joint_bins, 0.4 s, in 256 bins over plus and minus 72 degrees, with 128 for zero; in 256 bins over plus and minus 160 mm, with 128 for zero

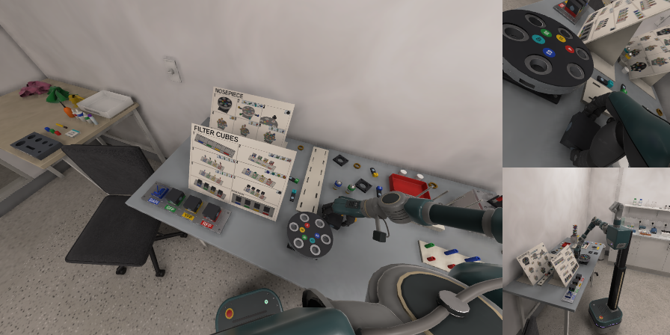R joints 61 97 -112 103 147 -20 -94, 305 -406 23, 0 -1 -100, 72 69 -1, 51, tips 15 13 125, 24 79 125, 6 79 126, -10 40 66, -22 39 59. Torso joints 826. Base. Head -14 51. Camera 125 -25 681, 61 -15 -78, -24 -97 0

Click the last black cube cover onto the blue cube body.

128 128 128 128 128 128 128 87 129 144 126 127 122 127 128 121 127 128 128 127 129 129 126 128 128 128 128 128 128
